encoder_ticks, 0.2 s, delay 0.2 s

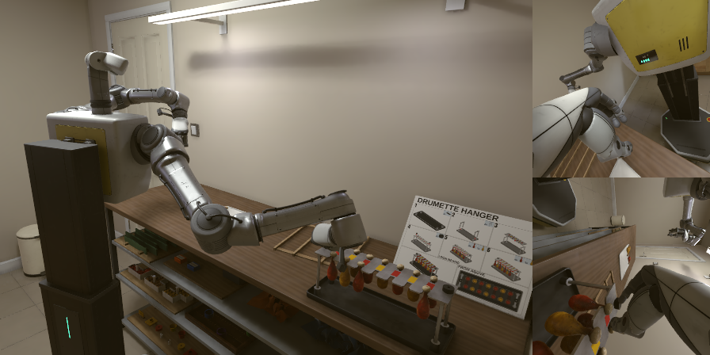R joints -39 50 66 76 118 -97 -143, 166 -790 188, 76 -19 -62, 24 97 0, 16, tips 15 28 134, 16 74 136, 7 46 80, -11 43 71. L joints 97 40 -66 121 132 -65 -45, 373 -68 388, 0 0 -100, 79 61 0, 35, tips 14 -25 134, 25 -77 136, 7 -76 135, -11 -44 71. Torso joints 875. Base. Camera -832 -964 691, 89 36 -27, 38 -92 2
1600,2622,2802,2916,3394,950,423,16,15,28,134,16,74,136,7,46,80,-11,43,71,3153,2504,1302,3427,3548,1313,1536,35,14,-25,134,25,-77,136,7,-76,135,-11,-44,71,875,0,0,2048

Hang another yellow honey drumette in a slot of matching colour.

1555,2607,2767,3140,3405,1050,634,16,15,27,134,16,73,135,6,47,80,-11,44,70,3152,2503,1302,3426,3548,1313,1535,35,14,-25,134,25,-77,136,7,-76,135,-11,-43,70,875,0,0,2048
